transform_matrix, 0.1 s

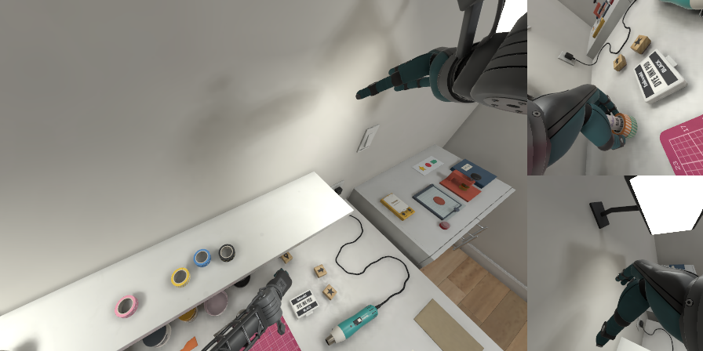R 452 -426 761, 79 12 -60, 18 -98 3, 96, tips 15 -12 123, 21 106 124, 4 106 125, -13 107 122. L 402 -202 34, 34 7 -94, -20 98 0, 35, tips 14 -21 124, 21 -74 126, 4 -70 125, -12 -66 122. Base. Camera 228 -40 930, 58 -34 -74, -51 -86 0
right matrix: 0.585 0.178 0.791 0.452 0.132 -0.984 0.124 -0.426 0.800 0.032 -0.599 0.761; gripper: 0.096; thumb: 0.015 -0.012 0.123; index: 0.021 0.106 0.124; middle: 0.004 0.106 0.125; ring: -0.013 0.107 0.122
left matrix: -0.920 -0.200 0.337 0.402 -0.187 0.980 0.071 -0.202 -0.344 0.002 -0.939 0.034; gripper: 0.035; thumb: 0.014 -0.021 0.124; index: 0.021 -0.074 0.126; middle: 0.004 -0.070 0.125; ring: -0.012 -0.066 0.122
base: 0.000 0.000 0.000

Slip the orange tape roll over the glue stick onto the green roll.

left matrix: -0.920 -0.201 0.336 0.402 -0.187 0.980 0.073 -0.202 -0.344 0.004 -0.939 0.035; gripper: 0.037; thumb: 0.014 -0.019 0.124; index: 0.021 -0.076 0.126; middle: 0.004 -0.072 0.125; ring: -0.012 -0.068 0.122
